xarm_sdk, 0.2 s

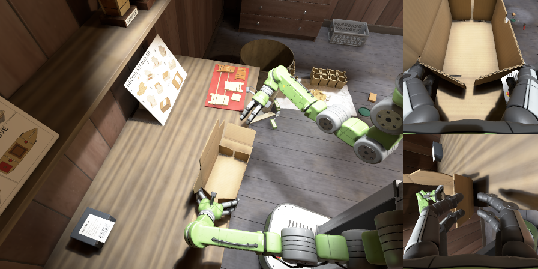R 543 -256 121, 34 77 -55, 0 -58 -81, 24, tips 18 -20 147, 18 19 147, -18 21 147, -18 -20 147. L 548 118 43, 0 -79 -62, -100 0 0, 126, tips 18 85 140, 18 -85 140, -18 -82 142, -18 82 141. Base. Camera 459 444 996, 23 -51 -83, -93 -37 -3
right.set_servo_cartesian([542.8, -255.8, 120.6, -123.9, -11.1, -16.3])
right.set_gripper_position(161)
right.move_thumb(18.4, -20.4, 146.5)
right.move_index(18.4, 19.5, 146.5)
right.move_middle(-18.4, 20.6, 146.5)
right.move_ring(-18.4, -20.3, 146.7)
left.set_servo_cartesian([548.1, 118.2, 42.8, 179.9, -51.9, -90.0])
left.set_gripper_position(850)
left.move_thumb(18.3, 85.0, 139.7)
left.move_index(18.4, -84.6, 139.5)
left.move_middle(-18.4, -81.6, 141.6)
left.move_ring(-18.4, 81.6, 141.4)
base.move(0.0, 0.0, 0.0)

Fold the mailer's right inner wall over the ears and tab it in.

right.set_servo_cartesian([545.6, -244.4, 93.4, -124.5, -11.5, -16.2])
right.set_gripper_position(166)
right.move_thumb(18.4, -20.5, 146.5)
right.move_index(18.4, 19.7, 146.6)
right.move_middle(-18.4, 20.6, 147.1)
right.move_ring(-18.4, -20.0, 146.6)
left.set_servo_cartesian([548.6, 118.2, 43.0, 180.0, -51.9, -90.0])
left.set_gripper_position(849)
left.move_thumb(18.3, 83.5, 140.5)
left.move_index(18.4, -82.6, 141.5)
left.move_middle(-18.4, -82.0, 141.4)
left.move_ring(-18.4, 81.9, 141.2)
base.move(0.0, -0.1, 0.0)
